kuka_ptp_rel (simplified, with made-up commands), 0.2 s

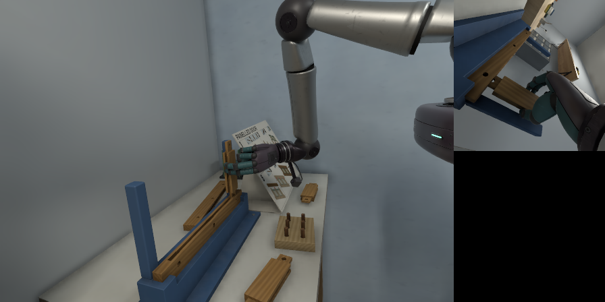R joints 13 72 -19 104 -57 -101 -73, 580 -64 189, 100 5 -6, -5 100 1, 37, tips 16 18 124, 24 70 125, 6 70 125, -11 43 56, -22 42 51. Torso joints 821. Base. Camera 314 571 377, 39 -90 -21, -92 -38 -9

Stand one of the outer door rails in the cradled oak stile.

PTP_REL {A1 0.20, A2 1.30, A3 0.26, A4 -0.86, A5 0.20, A6 -0.12, A7 -0.45}
GRIP(22.4)
